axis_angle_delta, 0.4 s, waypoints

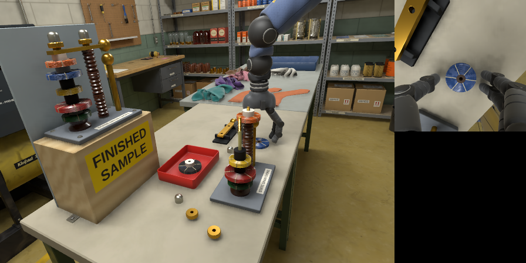R 433 -775 909, -1 -1 -100, -99 -14 1, 88, tips 0 -56 176, 15 54 178, -15 54 178. Base. Camera 560 31 1306, 11 -91 -41, -99 -8 -8

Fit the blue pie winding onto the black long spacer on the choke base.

position: -0.1 0.1 -0.9; rotation: -0.64 -0.76 0.08 0.1; gripper: 8.8; thumb: 0.0 0.1 0.0; index: 0.0 0.0 0.0
base: 0.0 0.0 0.0
